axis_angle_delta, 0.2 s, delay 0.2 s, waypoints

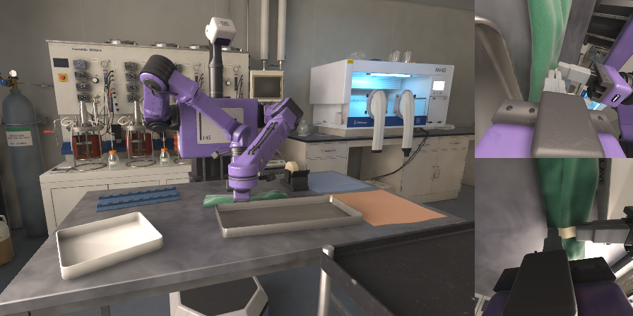R 332 18 29, 27 -7 -96, 93 -24 28, 0. L 384 5 38, -82 21 -54, -52 14 84, 2. Base. Camera 1182 -243 330, -94 28 -20, 29 96 0

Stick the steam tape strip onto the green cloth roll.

right position: 0.2 -0.1 -0.6; rotation: -0.04 0.94 -0.35 0.3
left position: 0.0 0.0 -0.1; rotation: -0.40 -0.92 0.00 0.4; gripper: 0.0
base: 0.0 0.0 0.0
